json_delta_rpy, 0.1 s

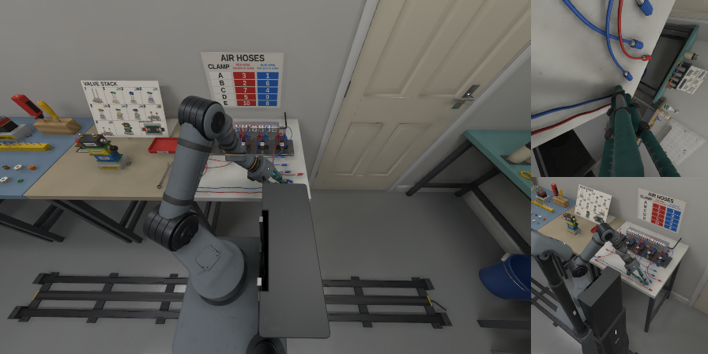R -152 -382 870, -71 0 -71, -36 -87 35, 15. Base. Head -89 52. Camera -59 94 1547, 1 -62 -79, -100 -1 0

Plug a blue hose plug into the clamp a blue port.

{"arm": {"position": {"x": 0.4, "y": -0.1, "z": 10.5}, "grip": 0.00}}
